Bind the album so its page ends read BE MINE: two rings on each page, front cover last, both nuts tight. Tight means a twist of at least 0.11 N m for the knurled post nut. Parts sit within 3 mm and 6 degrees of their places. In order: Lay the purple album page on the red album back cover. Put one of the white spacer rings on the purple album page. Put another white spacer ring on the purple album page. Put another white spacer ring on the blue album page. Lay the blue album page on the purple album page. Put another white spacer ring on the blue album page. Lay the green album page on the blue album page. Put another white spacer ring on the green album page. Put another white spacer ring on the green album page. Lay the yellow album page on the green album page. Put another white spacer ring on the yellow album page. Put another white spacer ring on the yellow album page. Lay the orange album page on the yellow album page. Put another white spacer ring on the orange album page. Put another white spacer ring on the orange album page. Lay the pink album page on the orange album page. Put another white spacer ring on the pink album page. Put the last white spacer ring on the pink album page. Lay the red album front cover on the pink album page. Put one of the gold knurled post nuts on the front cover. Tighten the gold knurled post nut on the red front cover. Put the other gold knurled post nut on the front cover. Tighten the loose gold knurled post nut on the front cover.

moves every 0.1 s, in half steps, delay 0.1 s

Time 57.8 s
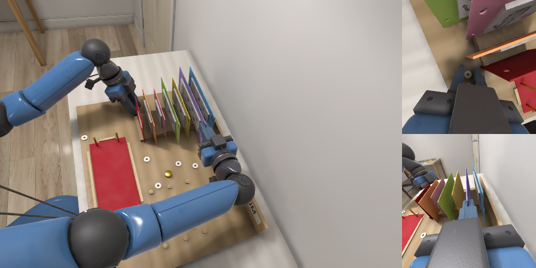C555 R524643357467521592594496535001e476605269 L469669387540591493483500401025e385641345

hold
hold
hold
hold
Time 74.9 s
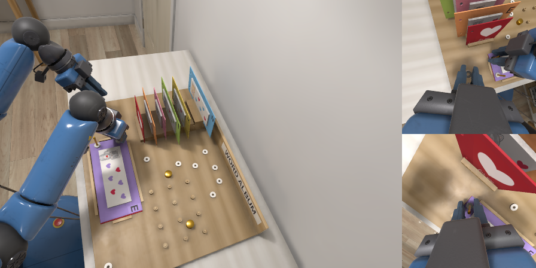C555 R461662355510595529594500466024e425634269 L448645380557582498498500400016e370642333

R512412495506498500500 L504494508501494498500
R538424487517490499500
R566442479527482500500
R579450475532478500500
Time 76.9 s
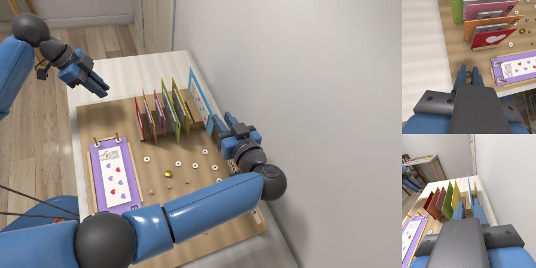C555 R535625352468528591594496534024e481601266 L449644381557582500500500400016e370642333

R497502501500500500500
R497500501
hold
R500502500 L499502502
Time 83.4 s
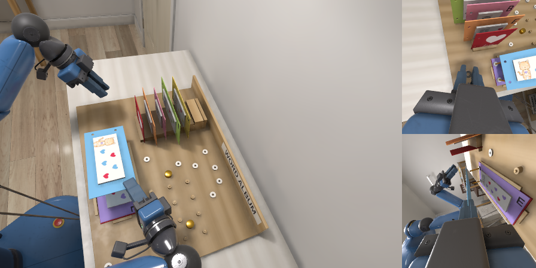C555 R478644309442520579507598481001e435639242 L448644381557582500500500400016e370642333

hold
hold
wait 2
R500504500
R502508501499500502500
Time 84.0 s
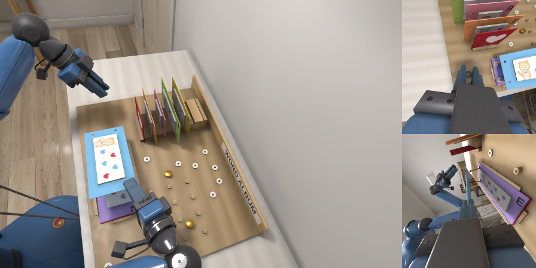C555 R478644309442520579508598481001e435639242 L448644381557582500500500400016e370642333

R502508501
R500510500
R498512499
R498516499
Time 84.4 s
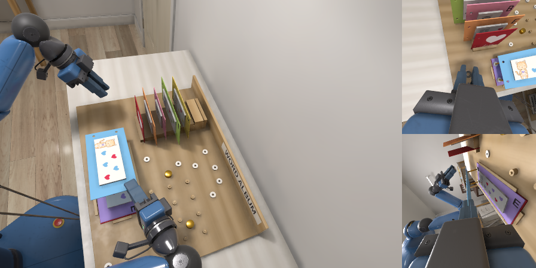C555 R478646309441520579507598480001e435639242 L448644381557582500500500400016e370642333

R500528500
R500538500
R501540498
R501536498
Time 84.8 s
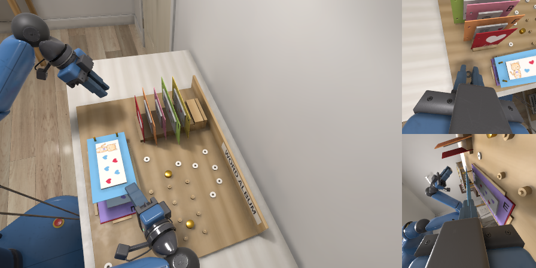C555 R478654309441520579507598480001e435639242 L448644381557582500500500400016e370642333

R500520500
R500506500
hold
hold
hold
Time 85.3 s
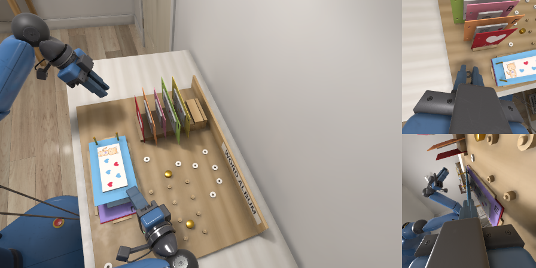C555 R478657309441520579507598480001e435639242 L448644381557582500500500400016e370642333

R500500500500500500540
R500500500500500500540
R500498500500500500540
R500498500500500500540
R500500500500500500540
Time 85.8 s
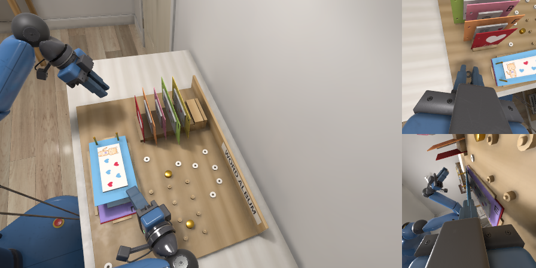C555 R478657309441520579507598480001e435639242 L448644381557582500500500400016e370642333

R500500500500500500540
R500498500500500500540
R498498499500500500532
R498500499
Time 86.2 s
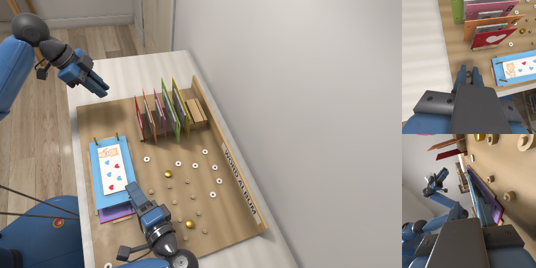C555 R478657309441520579507598480053e435639242 L448644381557582500500500400016e370642333

hold
hold
hold
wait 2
R507502483 L512504475501512504500
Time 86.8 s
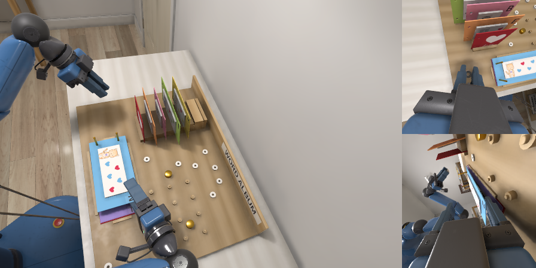C555 R478657309441520579507598480072e435639242 L448644381557582500500500400016e370642333

R513498466500502500500 L525510449503526509500
R517484461501508498500 L535514429504536514500
R519472468498510493500 L542514417503542516500
R525484500486500479500 L541514412503546516500
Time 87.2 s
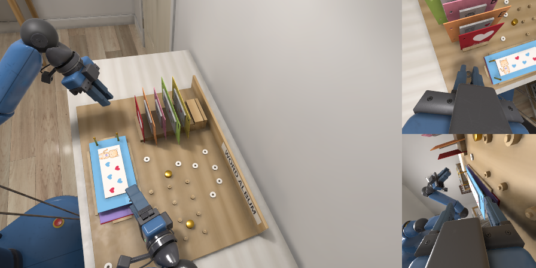C555 R481654303445520581507598480073e435639240 L454647369549586491479502402016e374642337

R531502533471490465460 L537518417503544516500
R534512551464488461460 L528524440501532511500
R535518553465492459460 L517528466500520506500
R537518554467494458500 L507518485
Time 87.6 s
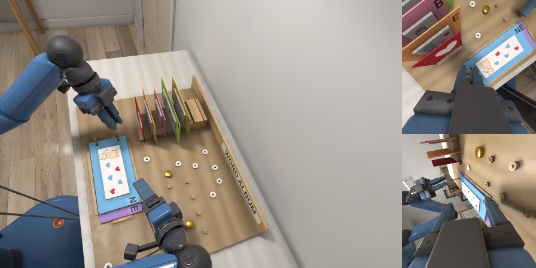C555 R488655310449550570533586461073e443636246 L462652353536591481452500412016e379642339

R536516552468496456500 L499504496500502500500
R536514550466496455464
R538516550465496457500 L500500500
R540514551467498458500
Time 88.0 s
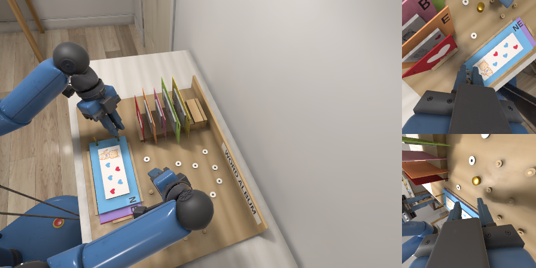C555 R496659321469580551559558444033e447632256 L462653352535591480450500413016e379642339

R541514549468498456500
R542512547468496456500
R538510546469496459500
R533506540474496464500
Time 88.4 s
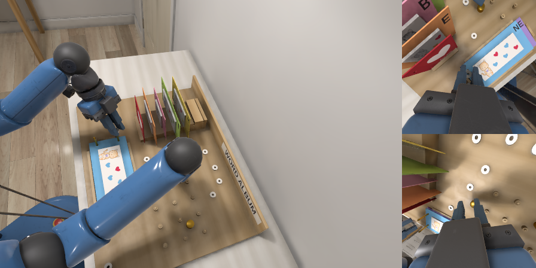C555 R505662333497596528574521436025e448628268 L462653352535591480451500413016e379642339

R526504529480498472500
R514502515488500486500
R503500503
hold
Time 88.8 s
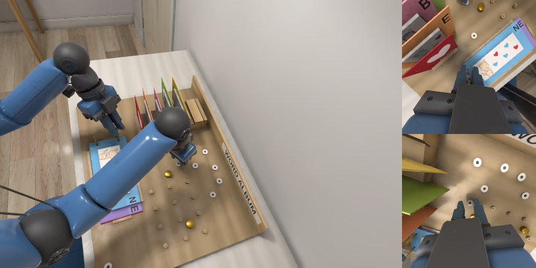C555 R510663338513598516577500436025e448625274 L462653352535591480451500413016e379642339

hold
hold
hold
R500512500 L501504498
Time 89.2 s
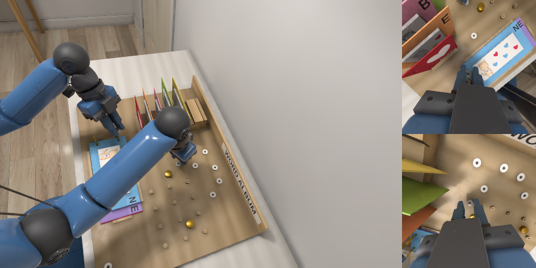C555 R510663338513598516577500436025e448625273 L462653352535591480451500413016e379642339

R500524500 L501508496
R500526500 L501510498
R500524500 L500510500
R500518500 L500512500
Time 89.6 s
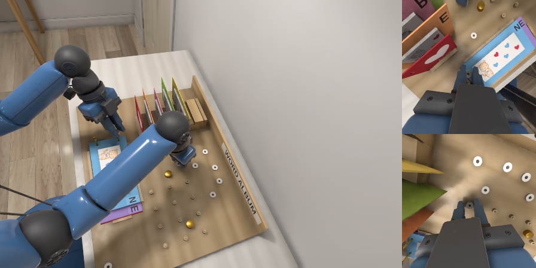C555 R510667338513598516577500436025e448626273 L462655352535591480450500413016e378642338

R498512499501500498475 L500518500
L500530500
R500500500500500500500 L500538500
L500538500
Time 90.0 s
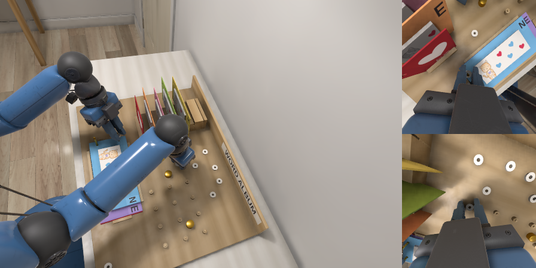C555 R510670338514598516577500436019e447626272 L462660352535591480450500413016e376642338

L498530499
L500516500
hold
hold
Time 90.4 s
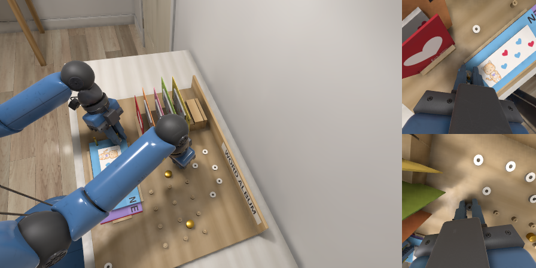C555 R510670338513598516577500436017e447626272 L462666352535591480451500413016e373642336

hold
hold
L500500500500500500510
L500500500500500500508
hold
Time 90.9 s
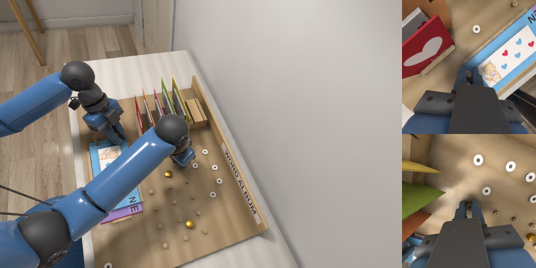C555 R510670338513598516577500436017e447626272 L462666352535591480451500413022e373642336

hold
hold
hold
R498496499
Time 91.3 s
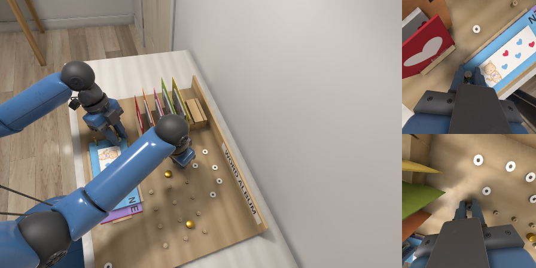C555 R510670338513598516577500436017e447626272 L462666352535591480451500413024e373642336

R487478502500496500500
R471460505500492500500 L498494499
R439462512500486500500 L498470499
R410472517500480500500 L499444502
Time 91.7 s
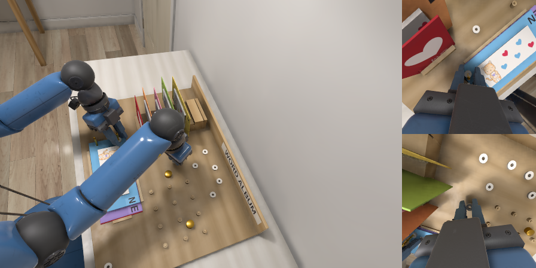C555 R503663340512598517581500441017e444628272 L462663352535591480451500413024e374642337

R400476518500478500500 L494430513499494497500
R399476520499476502500 L484428529497484495500
R399478520499476502500 L474446555497472491500
R397478519499476502500 L463470581496460486500
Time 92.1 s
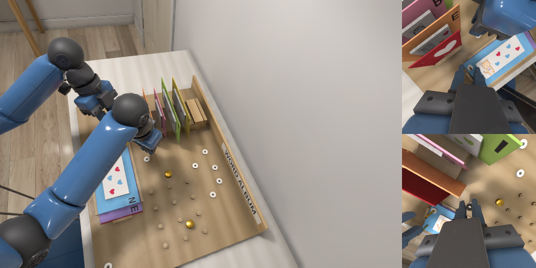C555 R480658344509598519590500456017e434632271 L459649359542589483462501408024e377642338

R397478519500476500500 L457482589497454484500
R397478519500476500500 L457482587497454484500
R399478520500476500500 L463484574496462486500
R406482518502478501500 L474490555499472489500
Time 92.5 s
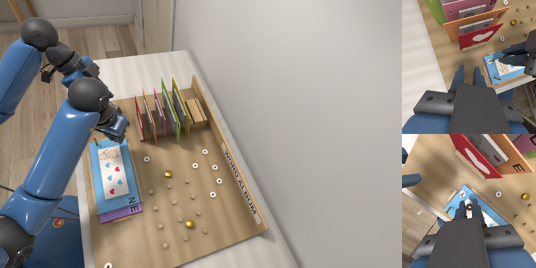C555 R457653348506598520596499473017e426634271 L450645377555583496493500400024e371642334

R426496514501482503500 L488496530500484494500
R451510509499488502500 L497498510
R478512503497494501500
R494504500
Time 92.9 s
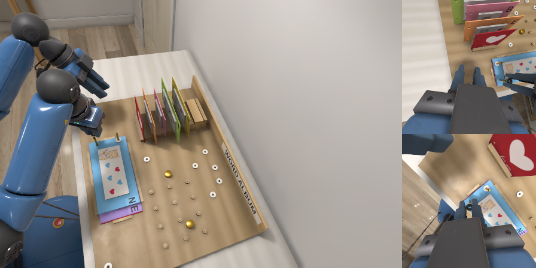C555 R445654350504598520599500483017e422634271 L448644381558582500500500400024e370642333

R500500500
hold
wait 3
R501504496
R502508494
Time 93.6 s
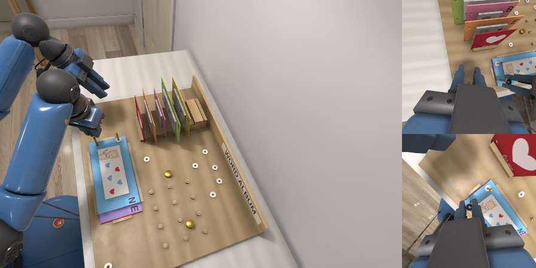C555 R445654350504598520599500483017e422634271 L448644381558582500500500400024e370642333

R501510496
R501510498
R498514499
R500518500
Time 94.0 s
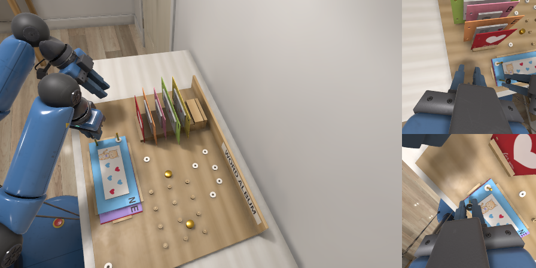C555 R446656349503598520599500483017e422635269 L448644381558582500500500400024e370642333

R500528500
R500538500
R500538500
R500530500
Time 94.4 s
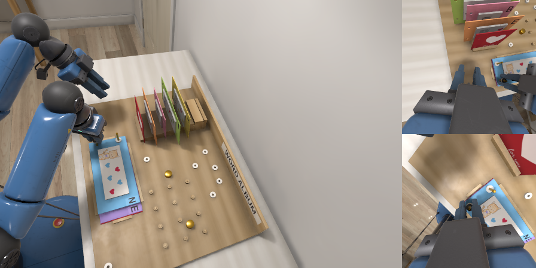C555 R446663349503598520599500483017e421636267 L448644381558582500500500400024e370642333

R500516500
hold
hold
hold
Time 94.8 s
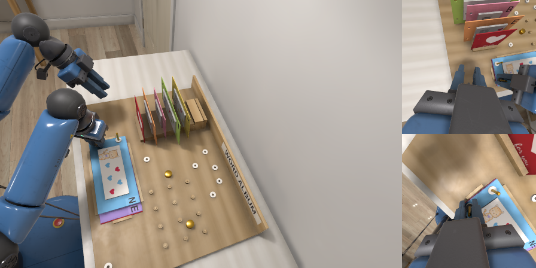C555 R446666349504598520599500483017e421636266 L448644381558582500500500400024e370642333

R498500499500500500510
R498500499500500500507
hold
hold
hold
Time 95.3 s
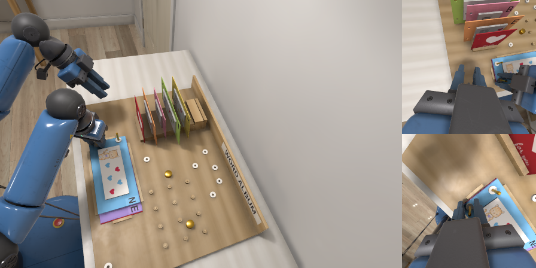C555 R445667349504598520599500483024e421636266 L448644381558582500500500400024e370642333

hold
R500482500
R500452500
R508434494506498500500
R525430483515494501500
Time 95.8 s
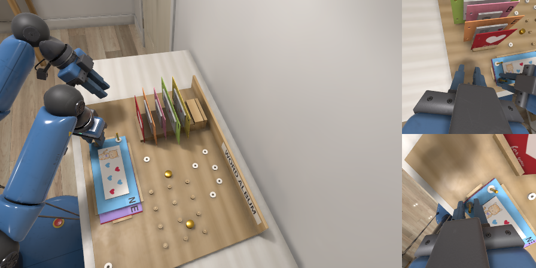C555 R446659349504598521599500483024e422636268 L448644381558582500500500400024e370642333

R545446471527488502500
R565472460539482504500
R581488463547480503500 L501500498
R591490479552480502500
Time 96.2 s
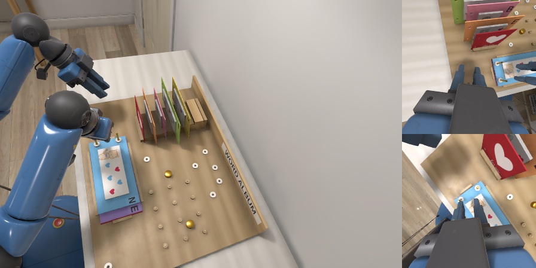C555 R457650342498590544600505495024e424639256 L448644381558582500500500400024e370642333

R594490497549480503500
R596490508547480503500
R600488516550480501500
R600486516550480501500
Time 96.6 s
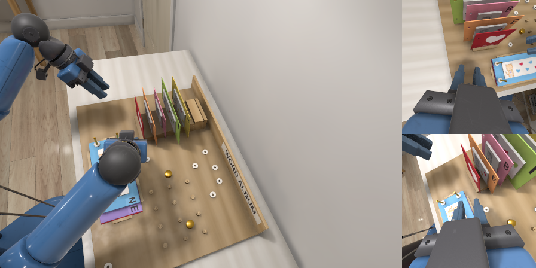C555 R479648342487567573599506513024e431638252 L448644381558582500500500400024e370642333

R598484515549480503500
R596484514549480503500
R589486512544484502500
R573488509535486501500
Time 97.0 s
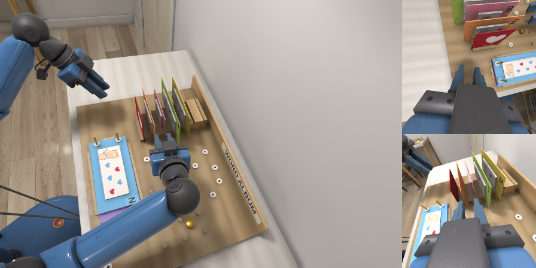C555 R501644345472535590596500529024e449631255 L448644381558582500500500400024e370642333

R548492507525490500500
R522496503
R503500499502500501500
hold
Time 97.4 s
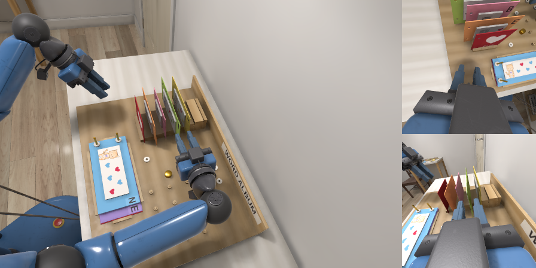C555 R510643346467521592594496534024e457627258 L449644381558582500500500400024e370642333

R497500501
hold
hold
hold
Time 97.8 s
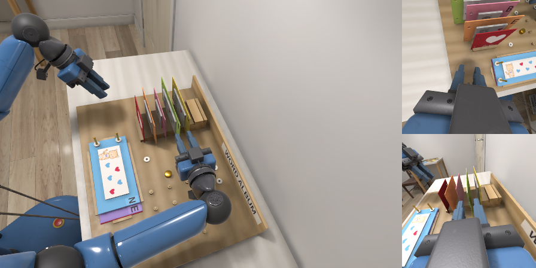C555 R510643346467521592594496534024e457627258 L448644381558582500500500400024e370642333

hold
R491504522
R483510545
R482510549
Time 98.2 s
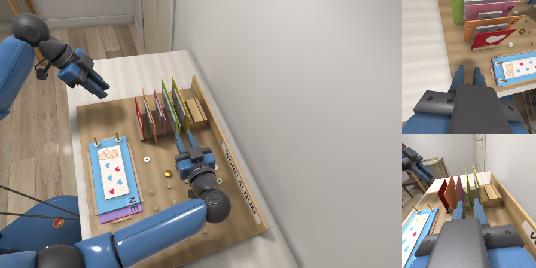C555 R508644350467521592594496534024e457626260 L448644381558582500500500400024e370642333

R485508539
R491504520
hold
hold
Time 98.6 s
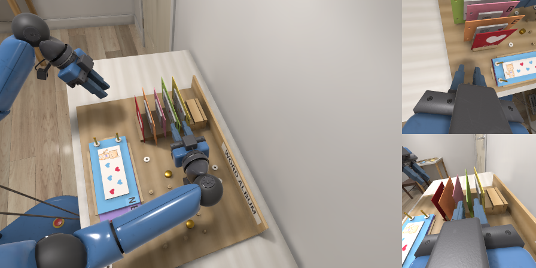C555 R506645357467521592594496534024e456625262 L448644381558582500500500400024e370642333

R500498500500500500476
hold
hold
R500500500
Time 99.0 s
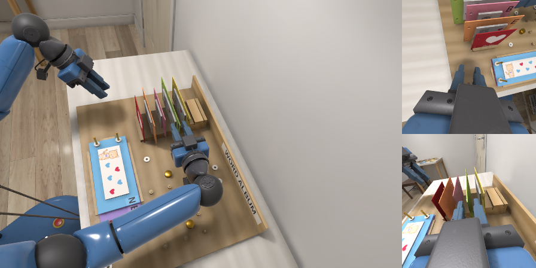C555 R506645357467521592594496534024e456625262 L448644381558582500500500400024e370642333

hold
hold
hold
hold
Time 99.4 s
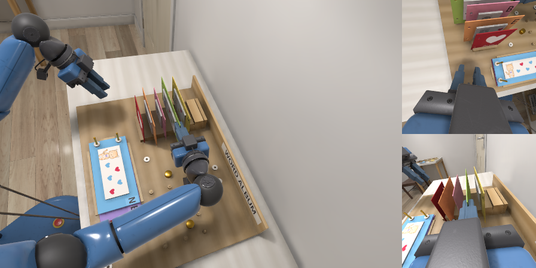C555 R506645357467521592594496535001e457625262 L448644381558582500500500400024e370642333

R498470499
R496438499
R496418499
R494408498
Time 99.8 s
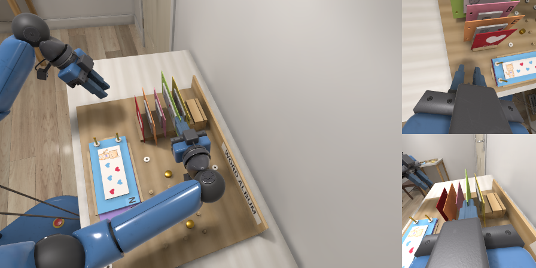C555 R505634357467521592594496534001e456626262 L448644381558582500500500400024e370642333

R495404496
R492410491498500506500
R487438477491502522500
R479472460481504538500
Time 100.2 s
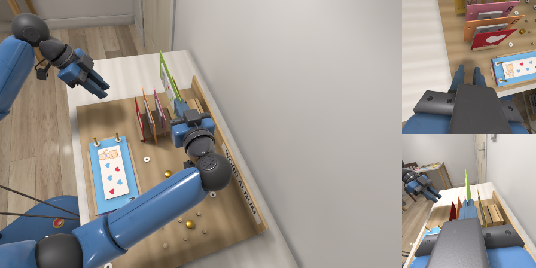C555 R503616354466522592594504533001e457625262 L448644381558582500500500400024e370642333

R476496452479506546500
R476508450478506548500
R476510452478504550500
R476510452478504550500
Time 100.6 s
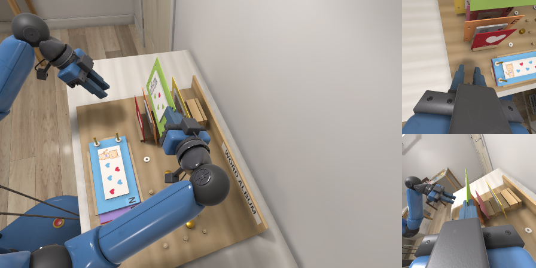C555 R498616343462525589587543525001e453629257 L448644381558582500500500400024e370642333

R476512452478504548500
R476512452478504548500
R474512452476504547500
R472516451476506547500
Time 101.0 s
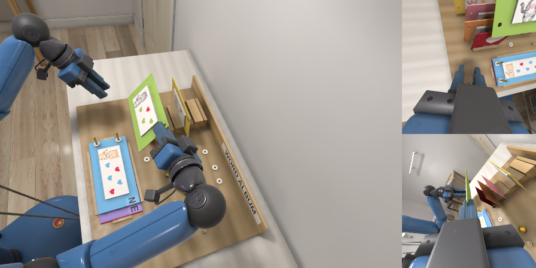C555 R493619332456525586566575511001e449632252 L448644381558582500500500400024e370642333

R469522454478506548500
R467528453478504548500
R458540453477504545500
R452552455479504546500
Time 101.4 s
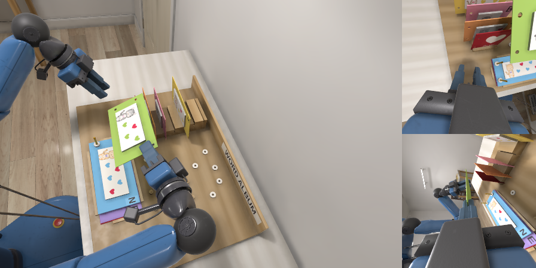C555 R485626321451524584535594494001e442636246 L448644381558582500500500400024e370642333

R447564462480504542500
R449574469483504534500
R462568479489502522500
R480552489494500511500
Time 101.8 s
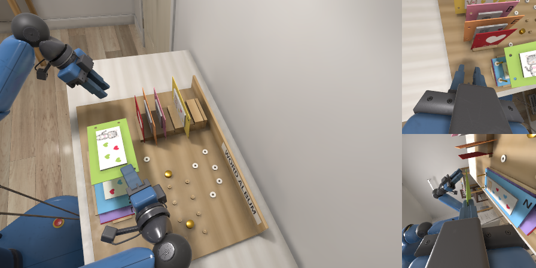C555 R474641314448521583509598481001e430640242 L448644381558582500500500400024e370642333

R493530496
hold
hold
hold
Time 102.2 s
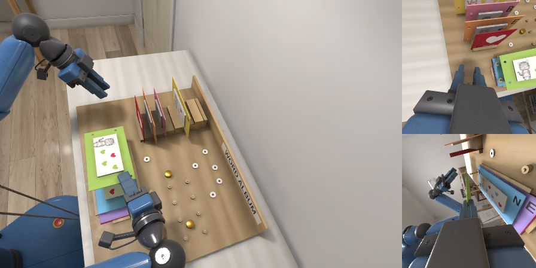C555 R474645314447521582507598480001e428640241 L448644381558582500500500400024e370642333

hold
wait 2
R500504500501500503500
R501508498
R501510498
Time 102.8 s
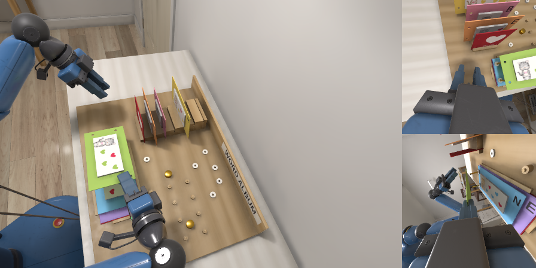C555 R473645314447520582507598481001e429640241 L448644381558582500500500400024e370642333

R500510500500502500500
R500512500
R500516500
R500524500
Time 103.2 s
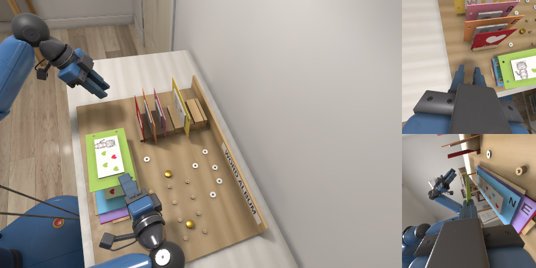C555 R474648314448520583506598481001e428640241 L448644381558582500500500400024e370642333

R500530500
R500532500
R500530500
R500518500
